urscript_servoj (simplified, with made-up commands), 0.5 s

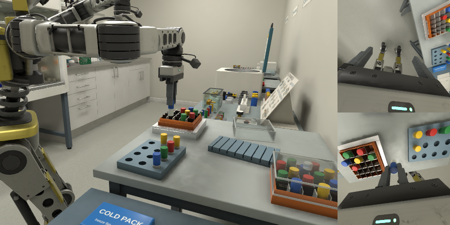R joints 88 62 -85 101 -90 94 -90, 443 -313 148, -1 0 -100, -78 -62 1, 20. L joints 118 18 -90 89 117 -99 74, 402 27 326, 0 0 -100, 0 -100 0, 110. Torso joints 440. Base. Camera 25 -983 337, 50 82 -28, 86 -51 3
right: servoj([1.5323, 1.0844, -1.4766, 1.7543, -1.5715, 1.6391, -1.5761])
right: rq_move(209)
left: servoj([2.0658, 0.3065, -1.5657, 1.5522, 2.0425, -1.7279, 1.2840])
left: rq_move(0)
set_torso([0.440])
set_base([0.000, 0.000, 0.0000])

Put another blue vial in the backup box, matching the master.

right: servoj([1.5357, 0.7678, -1.4866, 1.4309, -1.6022, 1.6252, -1.5847])
right: rq_move(218)
left: servoj([2.0655, 0.3059, -1.5656, 1.5523, 2.0431, -1.7275, 1.2850])
